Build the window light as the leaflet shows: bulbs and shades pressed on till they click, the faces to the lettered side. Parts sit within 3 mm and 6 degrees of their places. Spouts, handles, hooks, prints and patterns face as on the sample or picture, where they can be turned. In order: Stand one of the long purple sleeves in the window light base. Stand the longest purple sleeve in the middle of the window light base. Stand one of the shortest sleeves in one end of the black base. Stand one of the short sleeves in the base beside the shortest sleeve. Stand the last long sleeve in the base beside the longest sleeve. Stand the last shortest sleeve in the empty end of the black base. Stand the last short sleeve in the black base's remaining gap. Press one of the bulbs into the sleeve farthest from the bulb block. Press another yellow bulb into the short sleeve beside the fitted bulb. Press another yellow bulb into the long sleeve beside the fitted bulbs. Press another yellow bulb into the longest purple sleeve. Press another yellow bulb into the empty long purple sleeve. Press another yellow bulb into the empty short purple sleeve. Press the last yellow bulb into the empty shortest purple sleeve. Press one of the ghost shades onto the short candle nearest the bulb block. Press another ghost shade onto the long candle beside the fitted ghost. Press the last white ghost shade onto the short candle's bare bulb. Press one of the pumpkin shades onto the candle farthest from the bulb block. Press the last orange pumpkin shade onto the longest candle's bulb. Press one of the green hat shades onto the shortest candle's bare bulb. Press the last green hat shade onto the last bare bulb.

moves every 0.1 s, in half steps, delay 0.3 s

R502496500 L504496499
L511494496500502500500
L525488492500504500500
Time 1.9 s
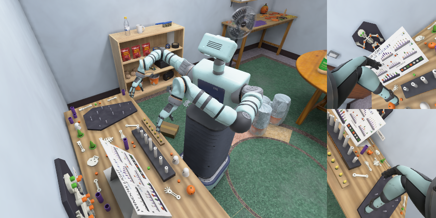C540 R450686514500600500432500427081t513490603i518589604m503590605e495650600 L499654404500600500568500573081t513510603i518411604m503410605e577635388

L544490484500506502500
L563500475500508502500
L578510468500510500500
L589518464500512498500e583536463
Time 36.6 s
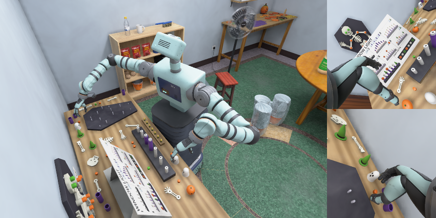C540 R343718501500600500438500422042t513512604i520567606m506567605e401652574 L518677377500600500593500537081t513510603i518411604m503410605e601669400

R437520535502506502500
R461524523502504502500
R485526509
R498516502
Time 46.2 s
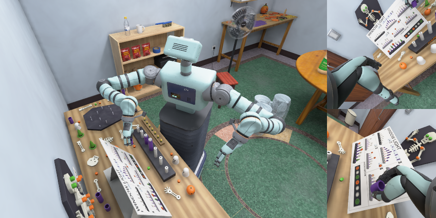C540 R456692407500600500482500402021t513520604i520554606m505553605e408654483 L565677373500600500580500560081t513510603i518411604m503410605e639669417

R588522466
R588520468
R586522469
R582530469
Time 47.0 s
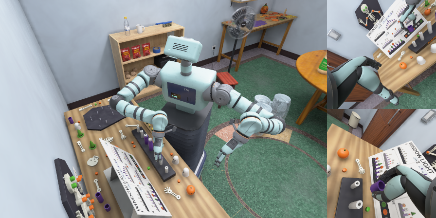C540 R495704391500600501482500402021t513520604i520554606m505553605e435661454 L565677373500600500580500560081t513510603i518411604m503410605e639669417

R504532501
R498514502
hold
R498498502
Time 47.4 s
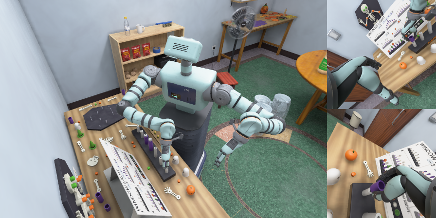C540 R500714389500600500482500402021t513520604i520554606m505553605e440668452 L565677373500600500580500560081t513510603i518411604m503410605e639669417

hold
hold
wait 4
R499502504498500500500
R497506505
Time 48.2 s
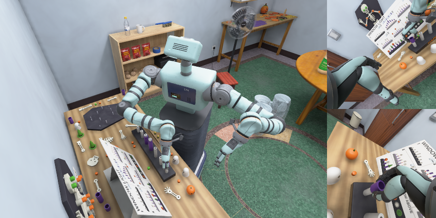C540 R500715389500600500482500402021t513520604i520554606m505553605e440668452 L565677373500600500580500560081t513510603i518411604m503410605e639669417

R497508505496500501500
R497508505
R498512502
R498516502
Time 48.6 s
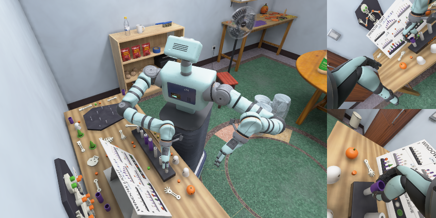C540 R499717389500600498482498402021t513520604i520554606m505553605e440670453 L565677373500600500580500560081t513510603i518411604m503410605e639669417

R498512502
hold
hold
R501496504
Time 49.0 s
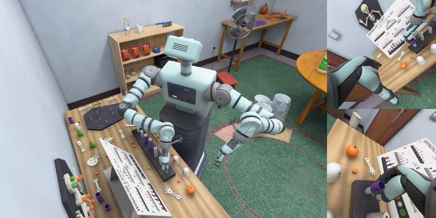C540 R499720389500600498482498402021t513520604i520554606m505553605e440672453 L565677373500600500580500560081t513510603i518411604m503410605e639669417

hold
R500504502
R498514502
R499522504
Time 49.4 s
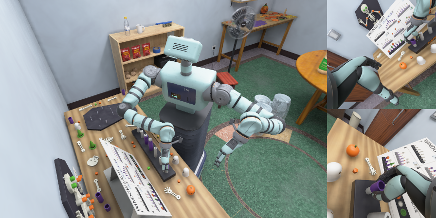C540 R499720390500600498482498402021t513520604i520554606m505553605e440672453 L565677373500600500580500560081t513510603i518411604m503410605e639669417

R501524504
R500522502
R498518502
R499514504
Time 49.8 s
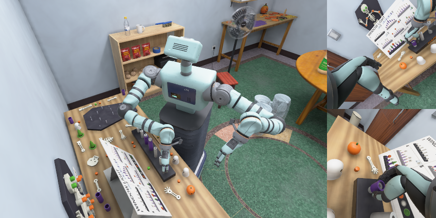C540 R499725390500600498482498402021t513520604i520554606m505553605e440675454 L565677373500600500580500560081t513510603i518411604m503410605e639669417

R499508504
R498504502
R500500502
hold
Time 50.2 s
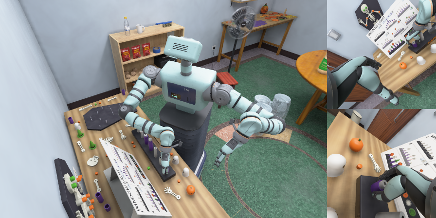C540 R499729390500600498482498402021t513520604i520554606m505553605e441677455 L565677373500600500580500560081t513510603i518411604m503410605e639669417

hold
Ri500498499
R498496502t500501500i500499500
R498494502t500499500i500501500m500501500
Rt500498500i500502500m500502500
R500494502t500498500i500502500m500503500
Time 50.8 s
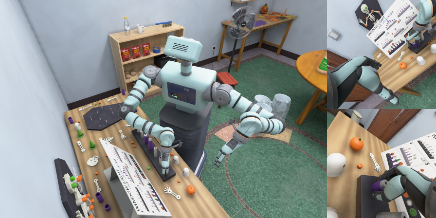C540 R499729390500600498482498402021t513520604i521554606m505553605e441677455 L565677373500600500580500560081t513510603i518411604m503410605e639669417

R500494502t500497500i500503500m500503500
R499494504t500493500i499510499m500508500
R499492504t500491500i499511499m500511500
R498482502502500500500t500495500
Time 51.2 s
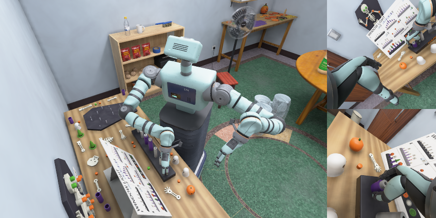C540 R499729389500600498482498402025t512518604i521556606m505556605e441677454 L565677373500600500580500560081t513510603i518411604m503410605e639669417

R498466502504500499500i500504500
R495446505504504499500i500501500
R486432511502508500500
R462434527500516500500e467458508
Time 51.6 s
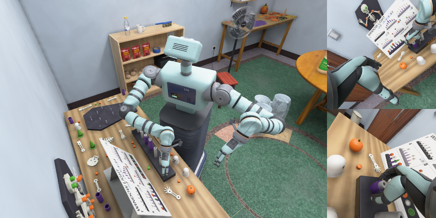C540 R499726390500600499482499402043t512511604i520567605m505566605e440675454 L565677373500600500580500560081t513510603i518411604m503410605e639669417

R432446542500524500500e447460523
R416462551500526500500m501500500e439468535
R412474554500528500500e437476544
R410480556500528500500
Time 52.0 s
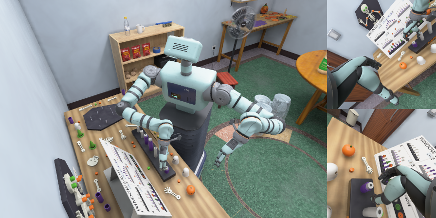C540 R493713393500600500473500404043t512511604i520567605m505567605e433666456 L565677373500600500580500560081t513510603i518411604m503410605e639669417

R408484557502528502500
R408488557502528502500
R408492557502528500500
R409494559502528500500
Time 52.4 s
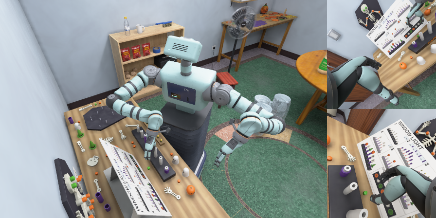C540 R474708405501600499454499411043t512511604i520567605m506567605e419661467 L565677373500600500580500560081t513510603i518411604m503410605e639669417

R406492557500528502500
R406494557500528502500
R408494557502530500500
R408496557502530500500
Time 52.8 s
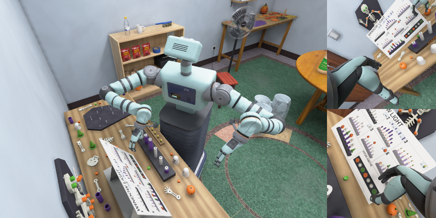C540 R454706417501600499437500423043t512511604i520567605m506567605e408656483 L565677373500600500580500560081t513510603i518411604m503410605e639669417

R408496557500528502500
R409498559500526502500
R408498557500528500500
R410498556500528500500
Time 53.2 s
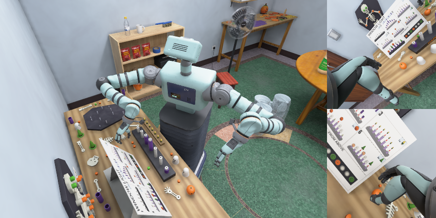C540 R434705429501600500421500438043t512511604i520567605m506567605e402651501 L565677373500600500580500560081t513510603i518411604m503410605e639669417

R410500556502528502500
R410502556502528502500
R412502554500528500500
R410502554500528500500
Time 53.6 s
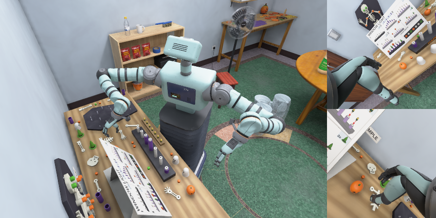C540 R414706441500600499410500456043t512511604i520567605m506567605e400646519 L564677373500600500580500560081t513510603i518411604m503410605e639669417

R410502556500528502500
R412504556500526502500
R412504556500526500500
R410506556500528500500
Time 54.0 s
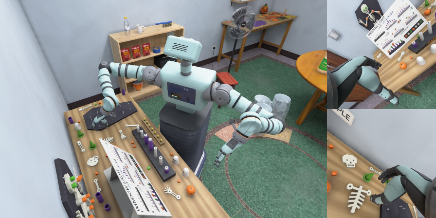C540 R394707453501600500403501476043t512511604i520567605m506567605e402641531 L564677373500600500580500560081t513510603i518411604m503410605e639669417

R412508554500528502500
R412508554500528502500
R412508554500526502500
R412510556500526502500
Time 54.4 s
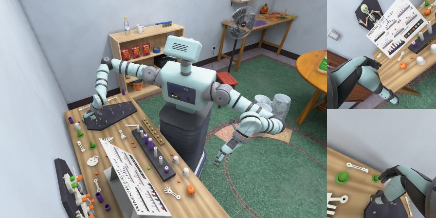C540 R374709465501600500400501497043t512511604i520567605m506567605e404638537 L564677373500600500580500560081t513510603i518411604m503410605e639669417

R412510556500528502500
R412512556500528500500
R414514554500528500500
R414514554500528502500
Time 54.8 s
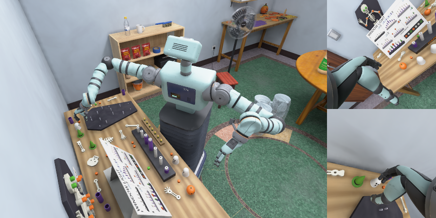C540 R354711477500600500402500518043t512511604i520567605m506567605e404639537 L564677373500600500580500560081t513510603i518411604m503410605e639669417

R418516551500526502500e488530466
R427520545500524502500
R439520537500520502500
R461526523500512502500
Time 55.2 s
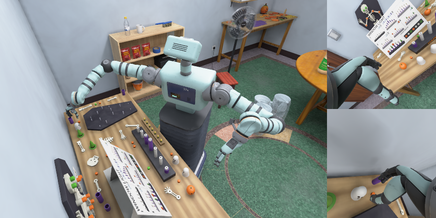C540 R334715489501600500408501539043t512511604i520567605m506567605e402645533 L564677373500600500580500560081t513510603i518411604m503410605e639669417

R484526511500506502500
R496516503
hold
hold
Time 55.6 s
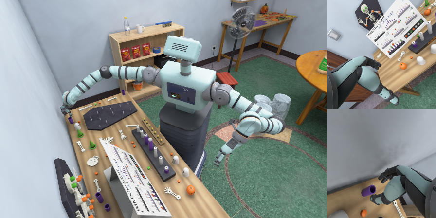C540 R322720496501600500413501550043t512511604i520567605m506567605e400652526 L564677373500600500580500560081t513510603i518411604m503410605e639669417

hold
hold
hold
R504496499
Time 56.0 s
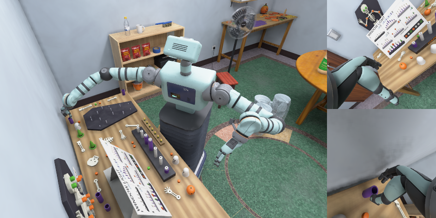C540 R322722496500600500414500550043t512511604i520567605m506567605e400653526 L564677373500600500580500560081t513510603i518411604m503410605e639669417

hold
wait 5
R505508503t500506500i500495500m500494500
R507520505500502502500t500511500i500489500m500489500
R505528505t501504500i500498500m500498500
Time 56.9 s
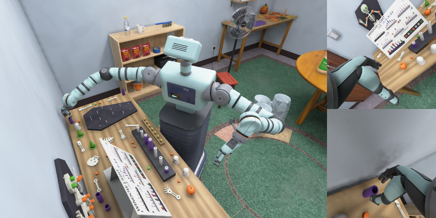C540 R322722496500600500414500550043t512511604i520567605m506567605e400653526 L564677373500600500580500560081t513510603i518411604m503410605e639669417

R503528504t501509499i500496500m499496499
R502520502t500502500i500496500m500496500
R502510502t500503500m500495500
Ri500498500m500499500
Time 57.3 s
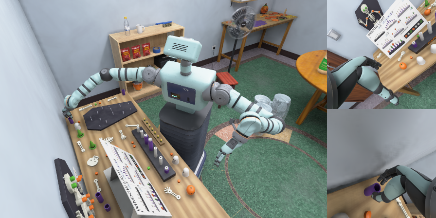C540 R323727497500600500414500551030t513518604i520561605m506561605e400656525 L564677373500600500580500560081t513510603i518411604m503410605e639669417

Rt501509498i499496499m500496498
Rt501516496i499493498m499493497
Rt501518494i499491497m499492497
Rt501516495i499490497m500492497
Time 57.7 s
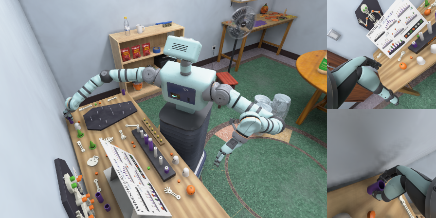C540 R323730497499600500414500551023t513521604i520557605m505557605e400657525 L564677373500600500580500560081t513510603i518411604m503410605e639669417

hold
R502494500
R504480499
R508462499500498498500t502514496i499492498m499493498
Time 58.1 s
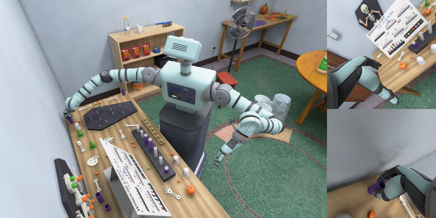C540 R323730497499600500414500551018t513525604i520556605m505555604e400657525 L564677373500600500580500560081t513510603i518411604m503410605e639669417

R521448490500490498500t502512496i499493498m499494498
R537442479500482500500t501511497
R559446465500478500500t501510498i499494499m500495499
R575452454500476500500t501509498i499495499m500496499
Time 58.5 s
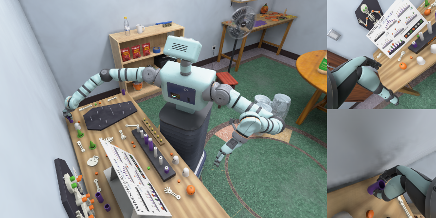C540 R324725496500600500413500549018t513525604i520556605m505555604e401652528 L564677373500600500580500560081t513510603i518411604m503410605e639669417

R582458447500476498500t501508498
R584464447500474498500t501506498i499496499m500498499
R584470447500474498500t501504499i499497499
R586470444500474498500t501503500i500498500m501499500
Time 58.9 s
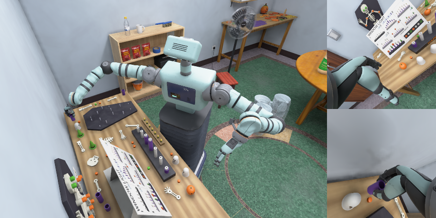C540 R337714487499600500406499534019t513524604i520556605m505555605e403642536 L564677373500600500580500560081t513510603i518411604m503410605e639669417

R588472444500474498500t501504499i500497499
R588474444500474498500t501508498i500496499m500497499
R586476444500474500500t500506498i499497499m500498499
R587478442500474500500t500504499
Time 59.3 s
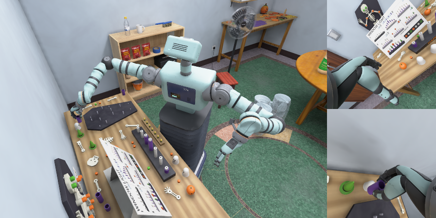C540 R356708475500600500401500515020t513523604i520556605m505556605e404638538 L564677373500600500580500560081t513510603i518411604m503410605e639669416

R587478442500474498500t500504499
R585478440500474498500t501508498i499496499m500497499e491508469
R585480440500474498500t501513496i499494498m500495498e491506459
R585482442500474498500i499493498m500494498
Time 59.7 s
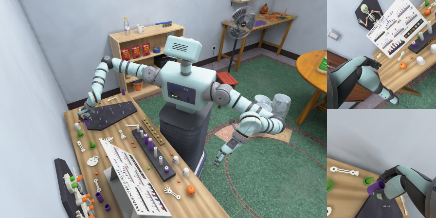C540 R375703462499600500400499495020t513523604i520556605m505556605e403638535 L564677373500600500580500560081t513510603i518411604m503410605e639669416

R585484442500474498500t501513496i499492498
R585482440500474498500t502515496m499493498
R585484440500474500500
R585484442500476500500t502514496
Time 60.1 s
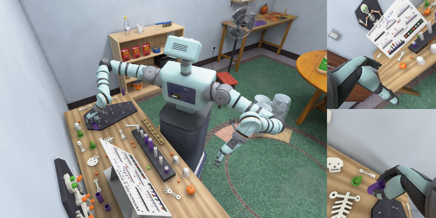C540 R393699449500600500403500476019t513524604i520556605m506555605e401640526 L564677373500600500580500560081t513510603i518411604m503410605e639669416

R586486444498474498500t501511497i499494498m500495498
R588488446498474498500t501508498i499495499m501496499
R589488450500474500500t500505499i500496499m501498499
R591488452500474500500t500504499i500497499
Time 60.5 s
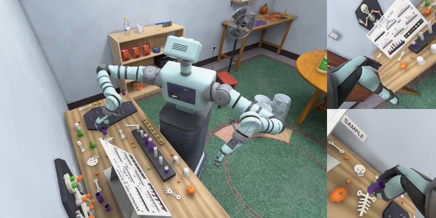C540 R412696436500600500409500457018t513525604i520556605m505555605e401644511 L564677373500600500580500560081t513510603i518411604m503410605e639669416

R594490455500474500500t500503499m500498499
R594492457500474498500t500503500i499498500m500499500
R595492461498476498500t501505499i499497500m500498500
R595494463498476498500t501510498i499495499m500496499
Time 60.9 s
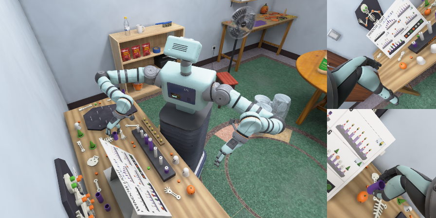C540 R432694424500600500420500440020t513523604i520556605m506556605e404646494 L564677373500600500580500560081t513510603i518411604m503410605e639669416

R595496465500474498500t501509498i499495499
R598496467500474500500t501506499i500497499m500497499
R598498469500474500500t501504499i500498499m500498499
R598500471500474498500t500503499m500499499e554522436
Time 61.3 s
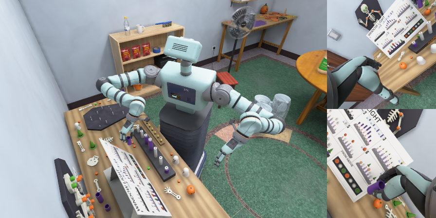C540 R453694415500600500433500426019t513523604i520556605m506555605e411648477 L565677373500600500580500560081t513510603i518411604m503410605e639669417

R596506471498474498500t500502500i500499500
R593514474498474498500
R577526478498478498500t501506499i499497500m500498500
R558534484500482498500i499497499
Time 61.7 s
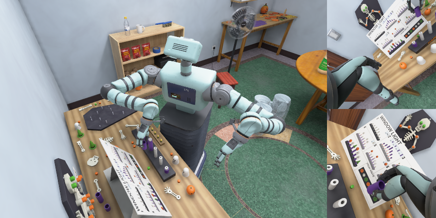C540 R475694407500600501449500414020t513523604i520556605m506556605e423651462 L565677373500600500580500560081t513510603i518411604m503410605e639669417

R533536490500486498500
R512532498t500504499
R503518504498498500500t500503499
Ri500498500
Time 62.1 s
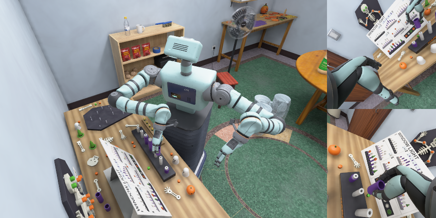C540 R491701402500600501463501407020t513523605i520556605m506556605e432658455 L565677373500600500580500560081t513510603i518411604m503410605e639669417

Rt500503499
Rm500499500
Rt500502500
hold
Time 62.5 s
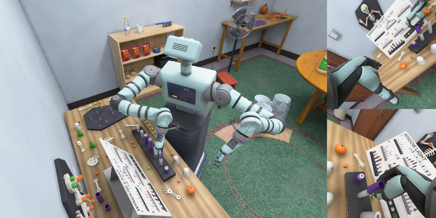C540 R492704402500600500465500406020t513523604i520556605m506555605e432660455 L565677373500600500580500560081t513510603i518411604m503410605e639669417

R496496503
R495496505
Ri500499500
hold
